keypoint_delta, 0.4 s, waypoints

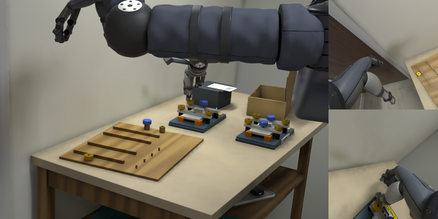R 118 512 1890, 0 98 20, -2 -20 98, 37, tips 18 22 125, 24 73 126, 7 74 125, -10 40 66, -21 39 59. L -165 222 1255, 0 100 0, 95 0 -30, 96, tips 15 12 123, 21 -106 124, 4 -106 125, -13 -107 122, -28 -104 102. Base. Camera 578, 2 29 96, 100 -6 0

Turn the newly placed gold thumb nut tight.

R515499467500501497500499506t497499500m500501500r500500500l500500500 L501499499500500500500500500 B500500499
